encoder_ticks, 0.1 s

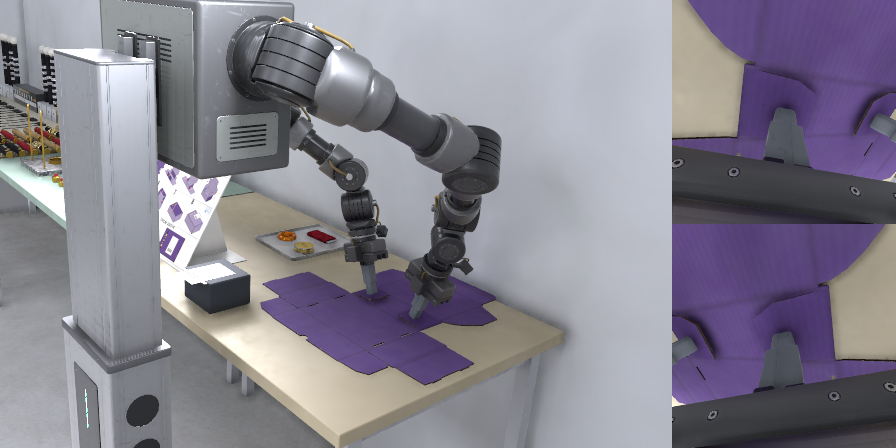R joints 66 18 -116 62 -36 7 -41, 539 -137 22, 1 34 -94, -2 -94 -34, 0. L joints 63 2 -110 49 -42 6 -42, 543 15 21, 0 -34 -94, -2 -94 34, 0. Torso joints 919. Base. Camera -568 -1089 716, 63 71 -32, 76 -65 6
2800,2250,725,2759,1644,2128,1586,0,2760,2073,797,2603,1573,2111,1568,0,919,0,0,2048

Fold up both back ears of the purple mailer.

2821,2249,721,2789,1609,2098,1610,0,2782,2069,795,2631,1531,2081,1597,0,918,0,0,2048
